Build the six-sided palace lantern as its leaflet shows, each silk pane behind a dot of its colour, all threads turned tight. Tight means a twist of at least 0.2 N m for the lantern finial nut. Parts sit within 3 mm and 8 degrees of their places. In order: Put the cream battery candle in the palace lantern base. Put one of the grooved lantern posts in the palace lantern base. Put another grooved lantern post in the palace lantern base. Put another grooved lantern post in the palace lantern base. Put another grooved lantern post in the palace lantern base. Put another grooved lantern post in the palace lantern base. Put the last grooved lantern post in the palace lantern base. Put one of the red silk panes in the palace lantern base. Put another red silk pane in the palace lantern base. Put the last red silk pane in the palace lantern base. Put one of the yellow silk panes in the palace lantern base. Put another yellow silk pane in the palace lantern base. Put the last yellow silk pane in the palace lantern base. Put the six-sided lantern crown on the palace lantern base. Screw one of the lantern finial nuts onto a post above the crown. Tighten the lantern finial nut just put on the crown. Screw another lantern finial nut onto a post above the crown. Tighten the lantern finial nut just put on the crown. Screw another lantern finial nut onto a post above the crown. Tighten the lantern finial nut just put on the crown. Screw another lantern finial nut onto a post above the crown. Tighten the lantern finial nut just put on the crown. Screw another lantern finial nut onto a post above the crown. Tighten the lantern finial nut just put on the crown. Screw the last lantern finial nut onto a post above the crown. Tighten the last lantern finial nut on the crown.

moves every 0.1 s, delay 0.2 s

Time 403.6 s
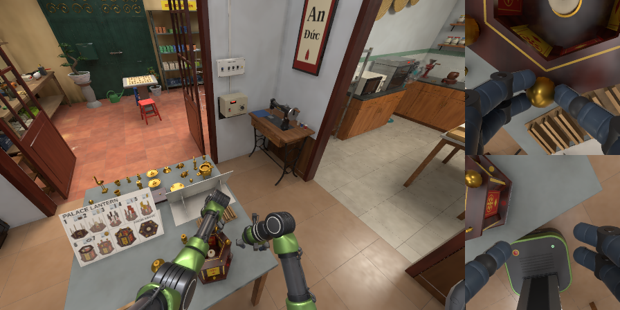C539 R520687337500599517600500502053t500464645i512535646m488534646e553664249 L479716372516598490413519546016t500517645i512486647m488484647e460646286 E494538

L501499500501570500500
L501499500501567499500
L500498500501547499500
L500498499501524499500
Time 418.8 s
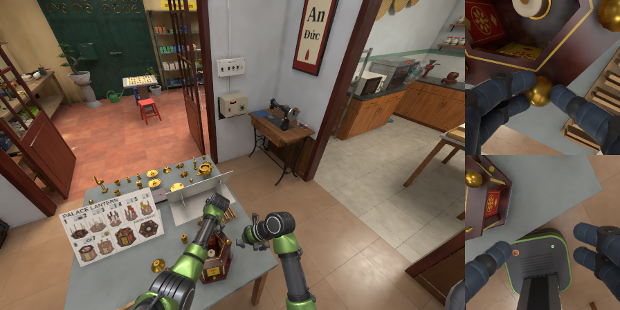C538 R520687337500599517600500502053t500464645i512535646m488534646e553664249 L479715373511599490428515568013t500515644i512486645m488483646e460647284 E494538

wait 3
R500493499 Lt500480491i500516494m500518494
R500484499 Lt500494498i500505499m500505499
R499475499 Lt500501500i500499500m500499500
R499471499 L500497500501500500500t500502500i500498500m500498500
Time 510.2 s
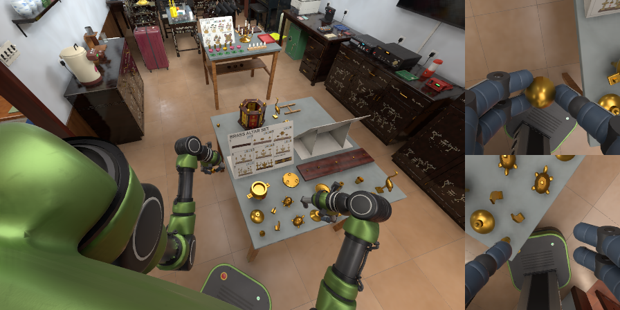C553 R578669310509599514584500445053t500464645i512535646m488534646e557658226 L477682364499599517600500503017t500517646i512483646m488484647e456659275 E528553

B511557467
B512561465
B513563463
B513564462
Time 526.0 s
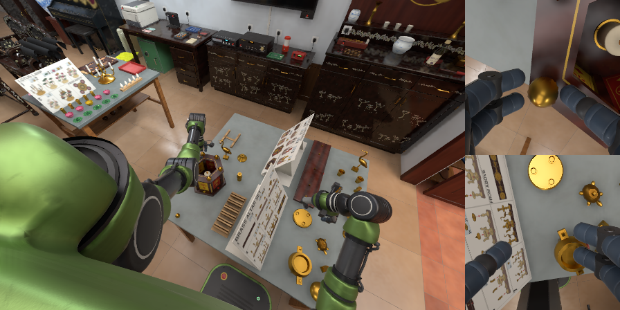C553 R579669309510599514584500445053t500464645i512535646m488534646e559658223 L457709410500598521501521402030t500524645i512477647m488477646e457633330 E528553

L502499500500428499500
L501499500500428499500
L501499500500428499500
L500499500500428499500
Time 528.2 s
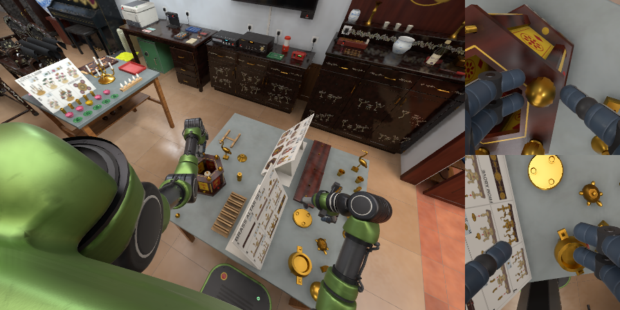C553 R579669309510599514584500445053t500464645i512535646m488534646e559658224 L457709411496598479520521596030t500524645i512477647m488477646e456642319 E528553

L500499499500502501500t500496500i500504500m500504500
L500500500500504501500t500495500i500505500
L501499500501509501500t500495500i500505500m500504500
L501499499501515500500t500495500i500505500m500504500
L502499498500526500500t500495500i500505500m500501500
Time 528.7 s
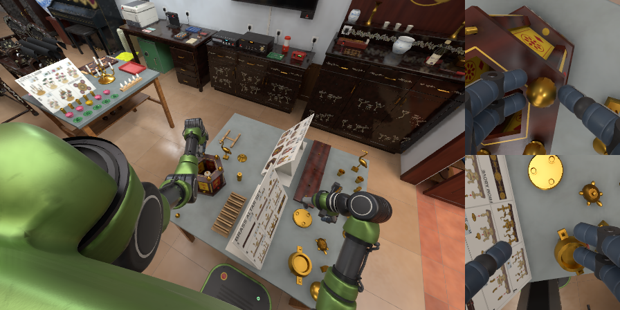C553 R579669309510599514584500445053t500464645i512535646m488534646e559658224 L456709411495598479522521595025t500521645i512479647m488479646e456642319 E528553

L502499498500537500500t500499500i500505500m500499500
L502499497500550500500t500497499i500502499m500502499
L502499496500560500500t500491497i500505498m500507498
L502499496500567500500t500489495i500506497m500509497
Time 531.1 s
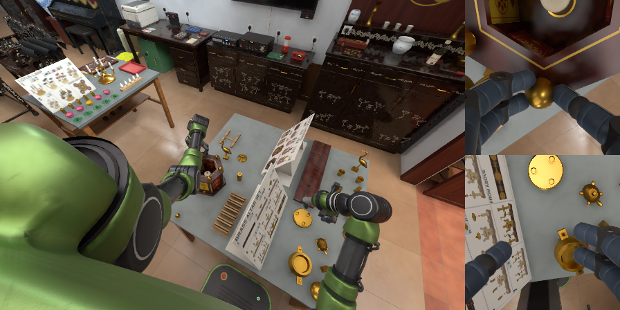C553 R579669309510599514584500445053t500464645i512535646m488534646e559658224 L456710410521598501403521492016t500517645i512485646m488482646e459638325 E528553

L502498501501569500500
L502499500501570500500
L502498500501566500500
L502498499501546500500
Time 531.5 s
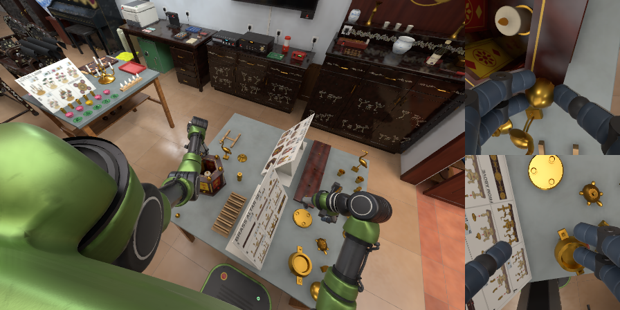C553 R579669309510599514584500445053t500464645i512535646m488534646e559658223 L456710410515598485429521567016t500517645i512485646m488482646e458641320 E528553

L501498499501524500500
hold
hold
hold
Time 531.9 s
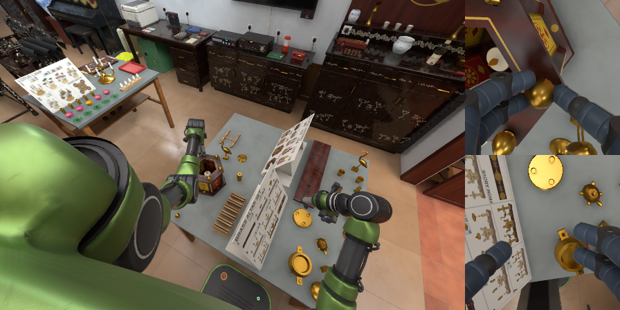C553 R579669309510599514584500445053t500464645i512535646m488534646e559658223 L456710411504598480480521596016t500517645i512485646m488482647e457642319 E528553

L501498498500498500500t500490496i500505498m500509497
L501498498500494499500t500497499i500502499m500503499
L501498498500485499500t500501500i500499500m500499500
L501498498499473500500t500502500i500498500m500498500
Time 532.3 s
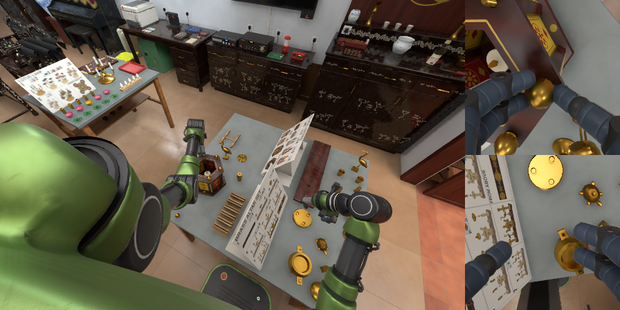C553 R579669309510599514584500445053t500464645i512535646m488534646e559658223 L456710411504598480481520596016t500517645i512485646m488482647e457643318 E528553

L500498497499456500500t500503500i500496500m500497500
L500499497499442500500t500504500i500496500m500496500
L499499496500432500500t500504500i500494500m500497500
L499499497500429501500t500504500
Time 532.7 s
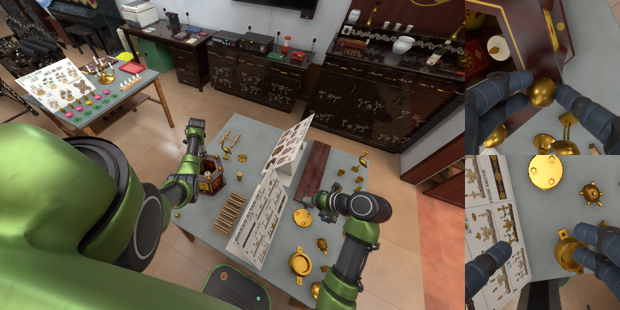C553 R579669309510599514584500445053t500464645i512535646m488534646e559658224 L456709411510598481455521587022t500520645i512483646m488480647e458642320 E528553

L499498497500428501500t500502500
L499498497499428501500
L500499496499428501500
L500499497499428501500
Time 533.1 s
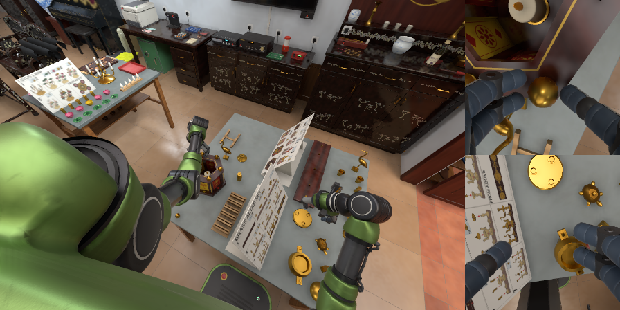C553 R579669309510599514584500445053t500464645i512535646m488534646e559658224 L456709410521598495406522525030t500525645i512477646m488477647e459640322 E528553

L501499496499428500500
L501498497499428500500
L502499497499428500500
L502498498499428500500
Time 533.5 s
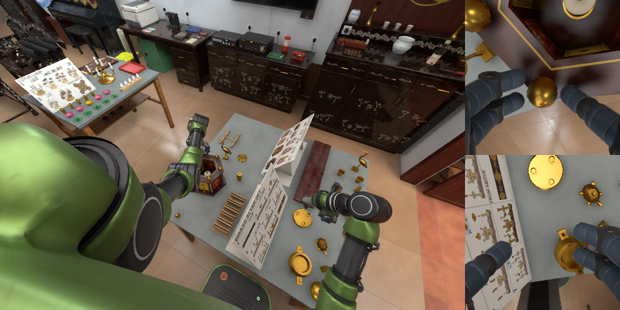C553 R579669309510599514584500445053t500464645i512535646m488534646e559658223 L456710409516598514427522436031t500525645i512477646m488477647e458635328 E528553

L502499497499428500500
L502498498499428500500
L502498499499428500500
L502498500500428500500
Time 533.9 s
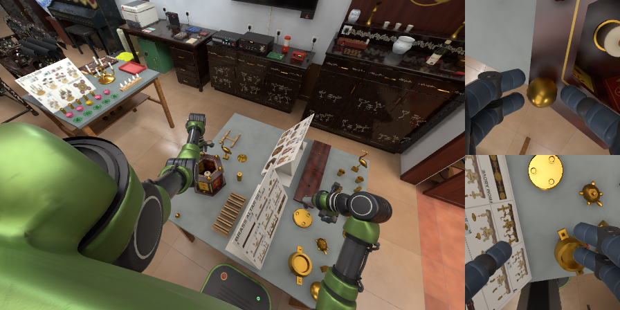C553 R579669309510599514584500445053t500464645i512535646m488534646e559658223 L457710409500598521502521402031t500525645i512477646m488477647e457634330 E528553

L502499500500428500500
L502499500500428499500
L501499500500428499500
L500499500500428499500
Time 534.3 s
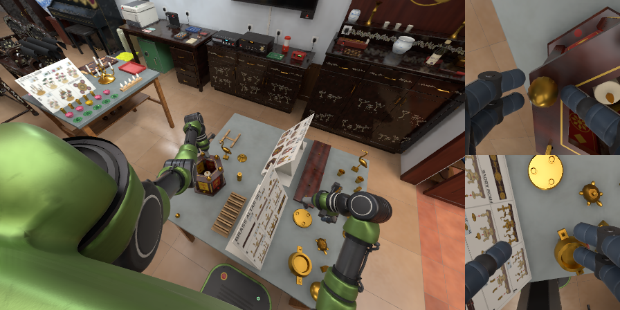C553 R579669309510599514584500445053t500464645i512535646m488534646e559658223 L457710410483598513576521438031t500525645i512477646m488477647e455635328 E528553

L500499500500428500500
L500499500500428500500
L499498501501429500500
L499499500501429500500
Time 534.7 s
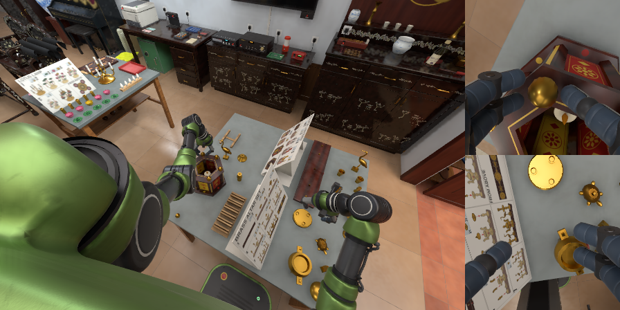C553 R579669309510599514584500445053t500464645i512535646m488534646e559658224 L457710410479598495596521518031t500525645i512477646m488477647e455639324 E528553

L499498500501429500500
L499499499501432500500
L500498500501452500500
L500499499501475500500
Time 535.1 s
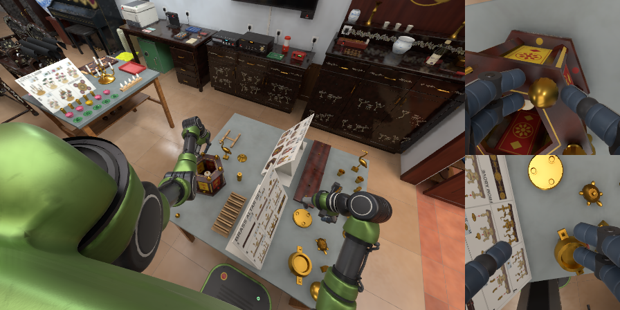C553 R579669309510599514584500445053t500464645i512535646m488534646e559658224 L457710410488598482557522579031t500525645i512477646m488477647e456641320 E528553

L501499499
hold
hold
L500499499500502501500t500496500i500503500m500505500
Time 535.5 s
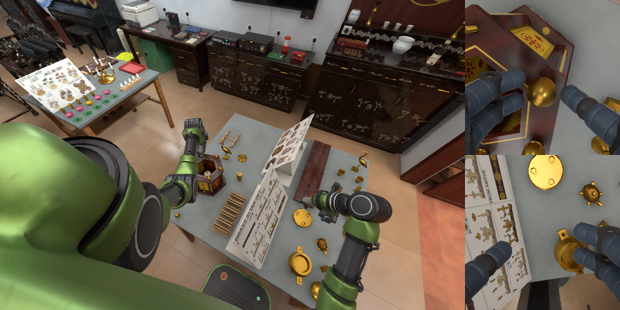C553 R579669309510599514584500445053t500464645i512535646m488534646e559658224 L456709411497598479519521596031t500525645i512477646m488477647e456642319 E528553

L501499499500505501500i500504500
L501498499501510501500t500496500i500504500m500505500
L501498499501515500500t500496500i500504500m500505500
L501499499500526500500t500496500i500504500m500501499
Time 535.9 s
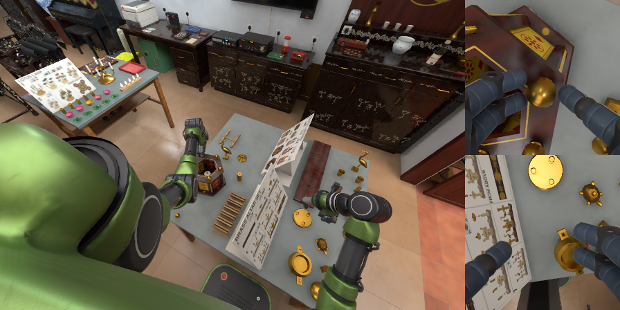C553 R579669309510599514584500445053t500464645i512535646m488534646e559658224 L457710411495598479522521595024t500521645i512480646m488481647e457642319 E528553

L501499498500537500500t500496500i500504500m500500499
L502499498500551500500t500501500i500504500
L502499497500561500500t500499500i500499500
L502499497500567500500t500494498i500503499m500504499
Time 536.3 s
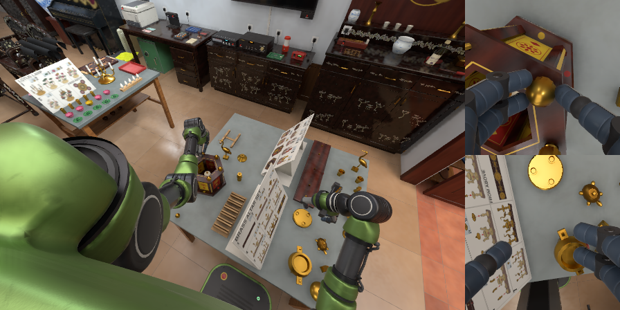C553 R579669309510599514584500445053t500464645i512535646m488534646e559658224 L457709411489598482546521586020t500519646i512483646m488481647e456642320 E528553

L502499497500569500500t500488496i500507498m500508498
L501499496499570500500t500484494i500510497m500510497
L500499495499570500500t500486494i500509496m500510497
L500498495499570500500
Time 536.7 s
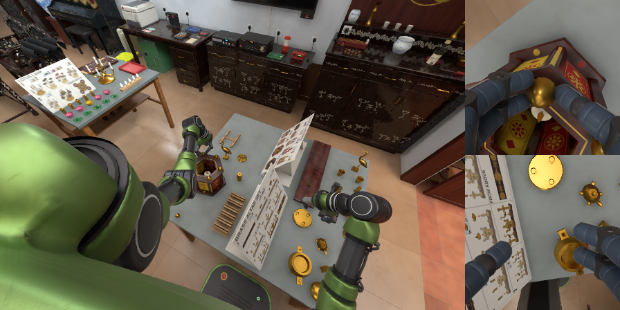C553 R579669309510599514584500445053t500464645i512535646m488534646e559658223 L457710411479598494593522530018t500518645i512484646m488483646e455640322 E528553

L499498495499569500500i500509497
L498498496499569500500t500487495i500509497m500510497
L497498496499570500500
L497498497499570501500
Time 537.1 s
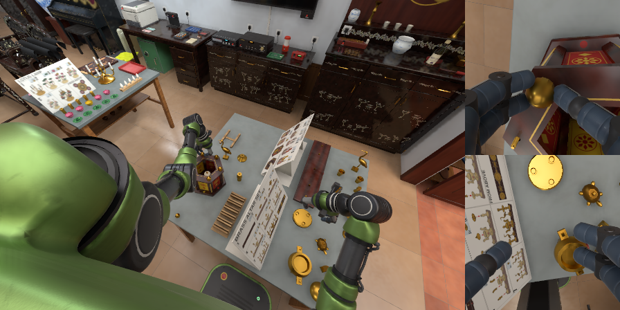C553 R579669309510599514584500445053t500464645i512535646m488534646e559658223 L457710410483598513578522442016t500517645i512485646m488483646e455636327 E528553

L497499498499570501500
L496499498499570501500
L496498499500570501500
L496498500500570501500
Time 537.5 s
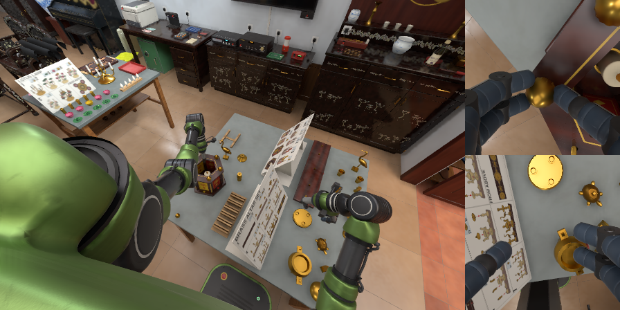C553 R579669309510599514584500445053t500464645i512535646m488534646e559658224 L457710409498598521509521403016t500517645i512485646m488483646e457634330 E528553

L497499500500570501500
L497499501500570501500
L498499501501570501500
L498498501501570501500
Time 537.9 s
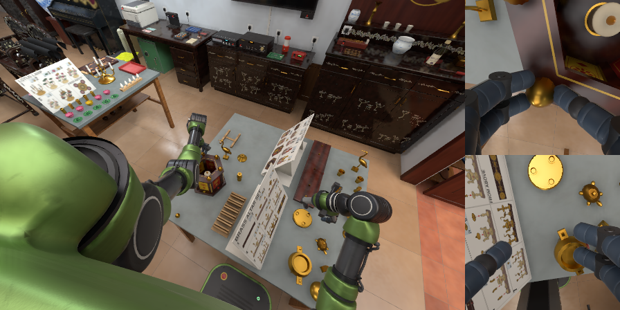C553 R579669309510599514584500445053t500464645i512535646m488534646e559658224 L456710409513598516441521422016t500517645i512485646m488483646e458635329 E528553

L499499502501570501500
L499499502501570501500
L500499501501570501500
L501498501501570501500
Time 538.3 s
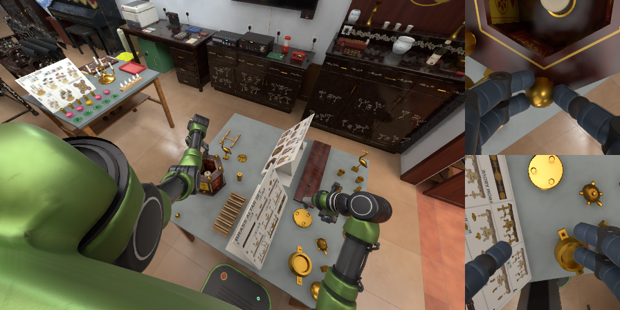C553 R579669309510599514584500445053t500464645i512535646m488534646e559658224 L456710410521598499402521503016t500517645i512485646m488483646e459639324 E528553

L501499501501569501500
L502499500500569500500
L502498500501566500500
L502498499501547500500
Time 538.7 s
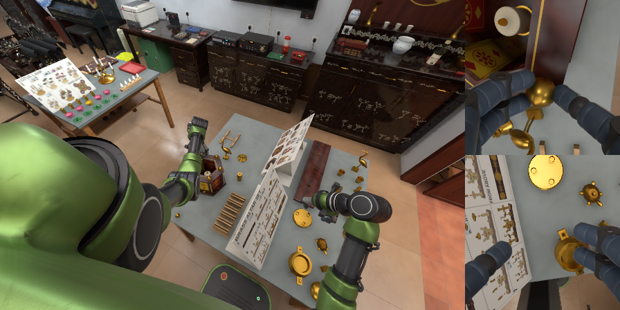C553 R579669309510599514584500445053t500464645i512535646m488534646e559658223 L456710410513598484437521575016t500517645i512485646m488483646e458642320 E528553

hold
Lt500488496m500511496
L500499498
hold
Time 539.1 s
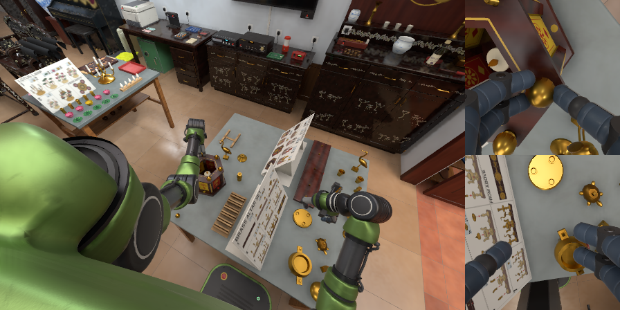C553 R579669309510599514584500445053t500464645i512535646m488534646e559658223 L456710411503598480481520596016t500517645i512485646m488483646e457643318 E528553

hold
L501498498500498500500t500491497i500507498m500508497
L501498498499495499500t500497499i500502499m500503499
L501498499499485499500t500501500i500499500m500499500
L500499498499473499500t500502500i500498500m500498500
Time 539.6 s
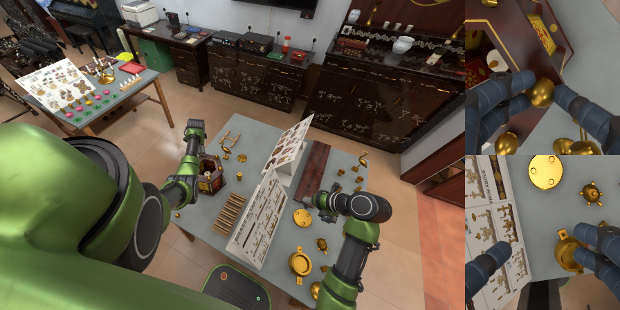C553 R579669309510599514584500445053t500464645i512535646m488534646e559658223 L456710411503598480482520596016t500517645i512485646m488483646e457643318 E528553

L500499498500456500500t500503500i500497500m500497500
L499499497500442501500t500504500i500496500m500496500
L499499497500433501500t500504500i500494500
L499499497500429501500
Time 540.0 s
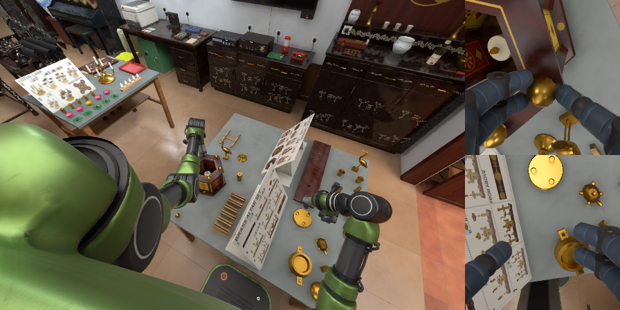C553 R579669309510599514584500445053t500464645i512535646m488534646e559658224 L456710411510598481456522587022t500520645i512483646m488481646e458642320 E528553

L499498497500428501500
L499498497500428501500m500499500
L500498497500428501500
L500499497499428500500
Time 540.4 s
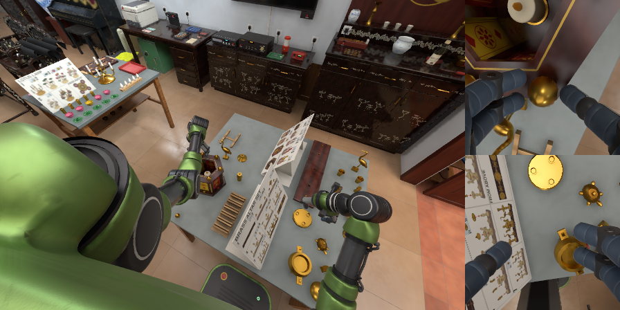C553 R579669309510599514584500445053t500464645i512535646m488534646e559658224 L456710410521598497404522516030t500524645i512477646m488477647e459639324 E528553

L501499496499428500500
L501499497499428500500
L502499497499428500500
L502498497499428500500
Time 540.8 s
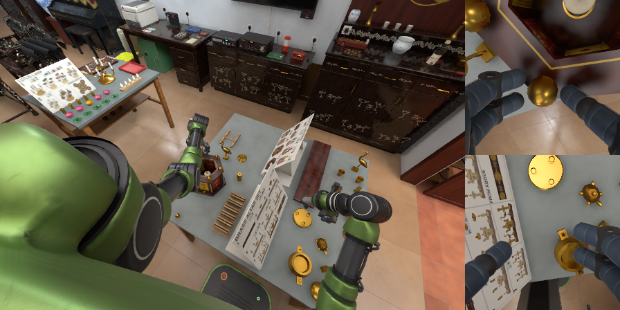C553 R579669309510599514584500445053t500464645i512535646m488534646e559658224 L456710410518598512420522445030t500524645i512477646m488477647e459636327 E528553

L502498497499428500500
L502498498499428500500
L502498499499428500500
L502498500500428500500
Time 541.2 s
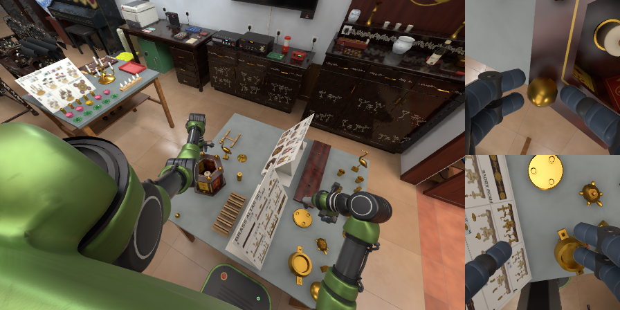C553 R579669309510599514584500445053t500464645i512535646m488534646e559658223 L457710410500598521501521402030t500524645i512477646m488477647e457633330 E528553

L502499500500428500500
L502499500500428499500
L501499500500428499500
L500499500500428499500
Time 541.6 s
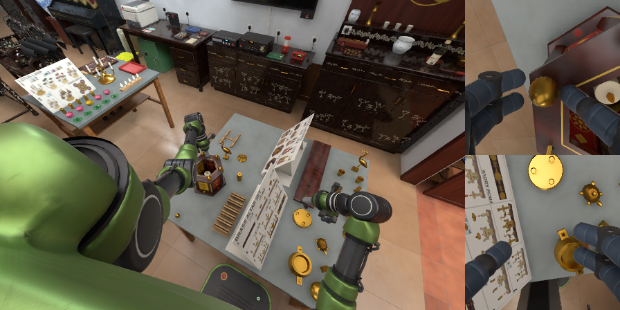C553 R579669309510599514584500445053t500464645i512535646m488534646e559658223 L457710410485598515568521430030t500524645i512477646m488477647e456635329 E528553

L500499501500428499500
L500499500501428499500
L499499500501428499500
L499499499502428499500
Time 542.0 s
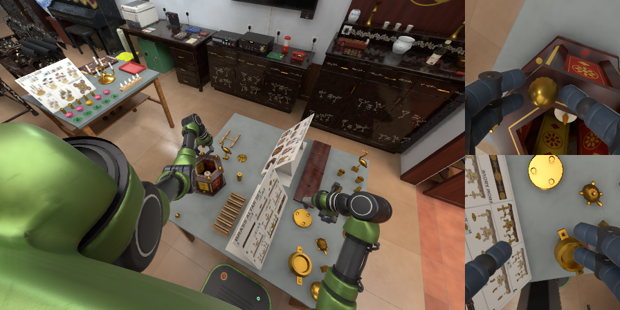C553 R579669309510599514584500445053t500464645i512535646m488534646e559658224 L457710411480598495596521518030t500524645i512477646m488477647e455639324 E528553

L498499500502428499500
L499499499502432499500
L499499500502453500500
L501499500501476500500
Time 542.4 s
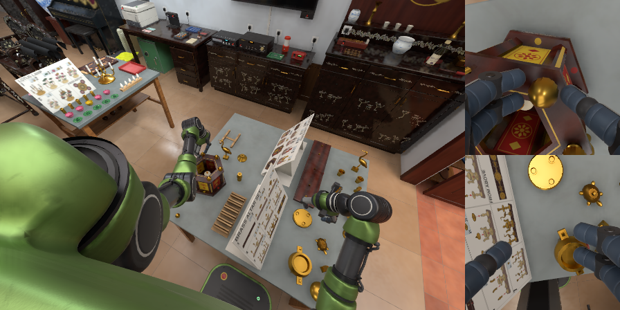C553 R579669309510599514584500445053t500464645i512535646m488534646e559658224 L456710411491598483548520585030t500524645i512477646m488477647e456643319 E528553

L501499499
hold
hold
L501498498501502501500t500496500i500504500m500504500
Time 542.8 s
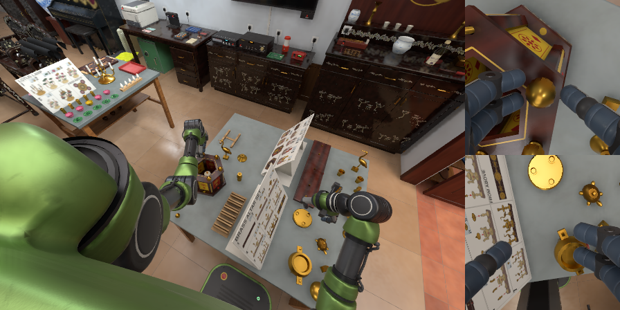C553 R579669309510599514584500445053t500464645i512535646m488534646e559658224 L456710411497598482520519596030t500524645i512477646m488477647e456643318 E528553

L501498499501504501500t500495500m500505500
L501498499501509500500i500504500m500505500
L501499499500515500500t500495500i500504500m500505500
L501499498500526500500t500495500i500504500m500505500
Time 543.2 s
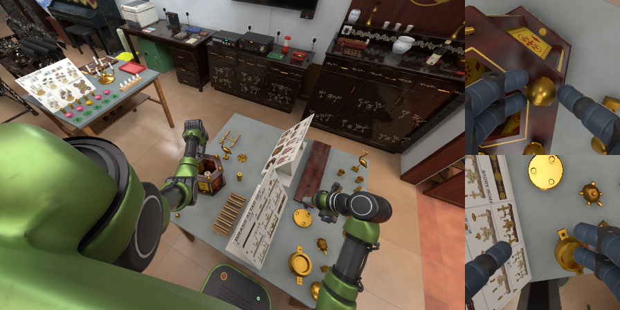C553 R579669309510599514584500445053t500464645i512535646m488534646e559658224 L457710411495598482522518596023t500521645i512480646m488480647e456643317 E528553

L501499498500537500500t500501500i500504500m500501500
L501499497500551500500t500499500i500501500m500501500
L502499497500561500500t500493497i500503498m500505498
L502499497500567500500t500487495i500507497m500508497
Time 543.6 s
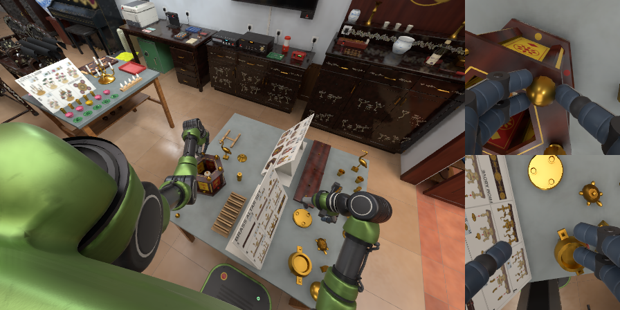C553 R579669309510599514584500445053t500464645i512535646m488534646e559658224 L457710411488598485560519578020t500520646i512483647m488483647e455643319 E528553

L501499497500569500500t500485494i500509497m500510496
L501499497500570500500t500485494i500509497m500510496
L500498496500570500500t500486495
L500498496499570500500
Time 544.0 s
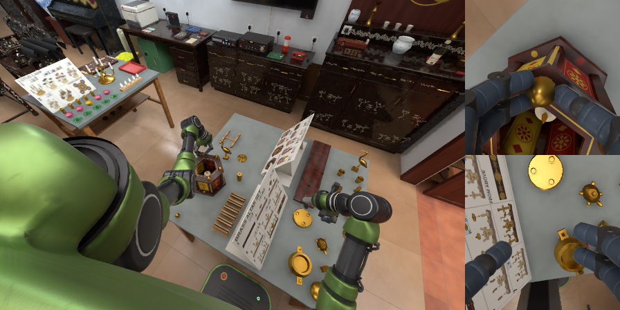C553 R579669309510599514584500445053t500464645i512535646m488534646e559658223 L457710410481598499598519510016t500517645i512484646m488484646e454639323 E528553

L499498496499570500500
L499498497499570500500
L498498497499570501500
L498498497499570501500
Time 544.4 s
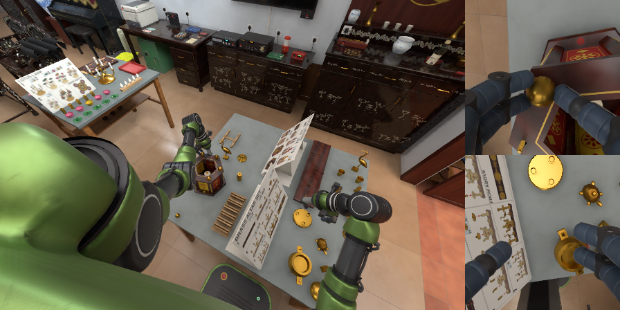C553 R579669309510599514584500445053t500464645i512535646m488534646e559658224 L457710410485598512579519441016t500517645i512484646m488484646e455636327 E528553

L498498498499570501500
L497498498499569501500
L497498498500570502500
L497498499500570502500
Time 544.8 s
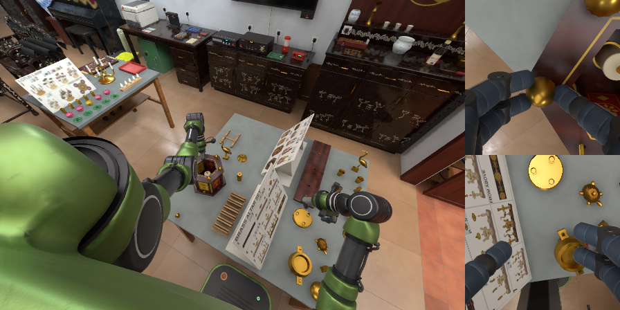C553 R579669309510599514584500445053t500464645i512535646m488534646e559658224 L457710409499598519509519402016t500517645i512484646m488484646e456632331 E528553

L498498499501570502500
L498498500500570502500
L498498500501570502500
L498498500501570502500
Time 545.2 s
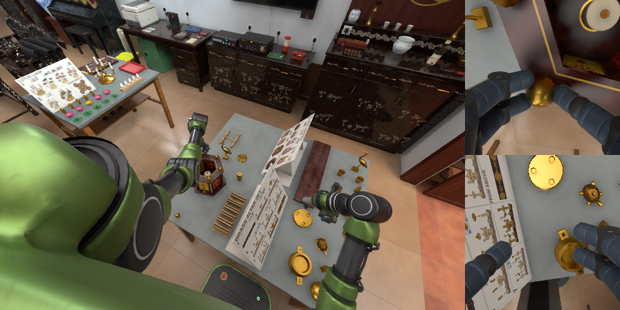C553 R579669309510599514584500445053t500464645i512535646m488534646e559658223 L457710409514598514433519428016t500517645i512484646m488484646e459634330 E528553

L499498501501570501500
L500498501501571501500
L500498501501571501500
L501498500502571501500
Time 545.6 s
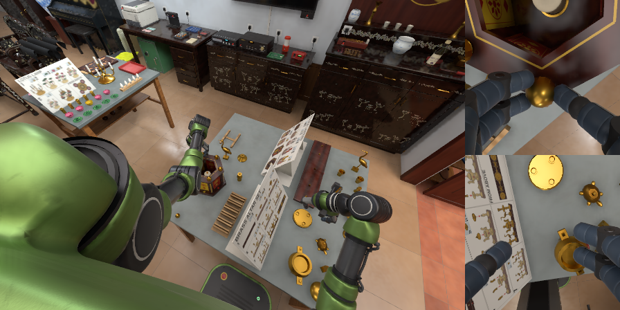C553 R579669309510599514584500445053t500464645i512535646m488534646e559658223 L456710410519598497403519512016t500517645i512484646m488484646e459639323 E528553

L501498500502570501500
L501498500502570500500
L501498500502566500500
L501498499502546500500
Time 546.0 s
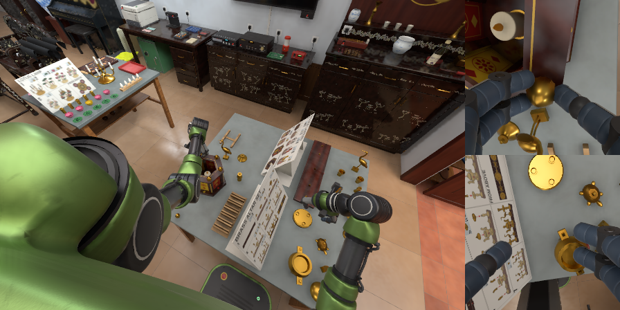C553 R579669309510599514584500445053t500464645i512535646m488534646e559658223 L456710410510598484445519581016t500517645i512485646m488484646e458643318 E528553

L500498499502524500500
hold
hold
hold
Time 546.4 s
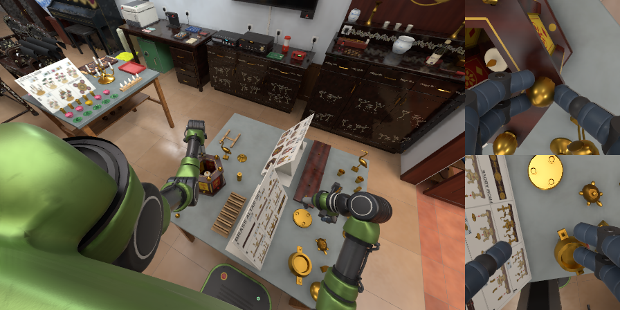C553 R579669309510599514584500445053t500464645i512535646m488534646e559658223 L456710410503598482482518597016t500517645i512485646m488484646e457644317 E528553

L500498499500498500500t500490497i500506498m500508498
L500498499500494500500t500497499i500502499m500503499
L500498499500485500500t500501500i500499500m500499500
L499498498500473500500t500502500i500498500m500498500
L498498498500456500500t500503500i500497500m500497500
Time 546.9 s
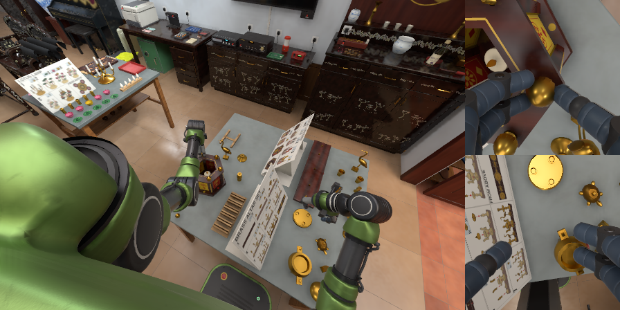C553 R579669309510599514584500445053t500464645i512535646m488534646e559658223 L456710411504598482479518596018t500518645i512484646m488483647e457643317 E528553

L498499498500441500500t500504500i500496500m500496500
L499499498500432500500
L499499498500428500500i500497500
L499498497500428501500i500497501
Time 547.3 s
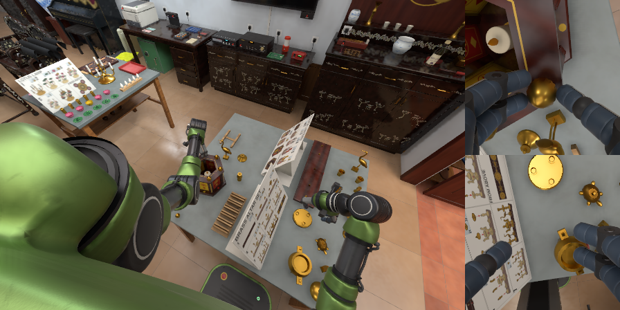C553 R579669309510599514584500445053t500464645i512535646m488534646e559658224 L456710410512598485440519577024t500522645i512481646m488480647e458643319 E528553

L499498497500428501500t500501500m500499500
L500498496500428501500
L501498497500427500500i500499500
L501499497499427500500
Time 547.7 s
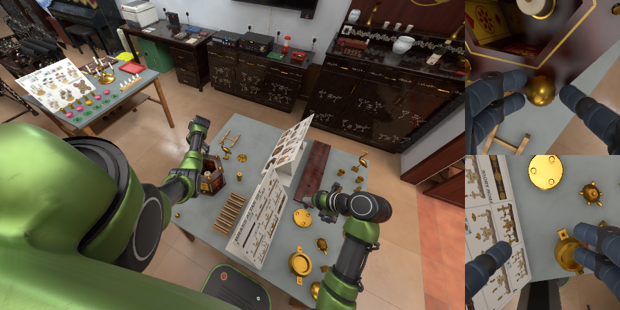C553 R579669309510599514584500445053t500464645i512535646m488534646e559658224 L456710410519598499402519504029t500524645i512478647m488478647e459639324 E528553

L501499497499428500500
L502499497499428500500
L502498497499428500500
L502498499499428499500
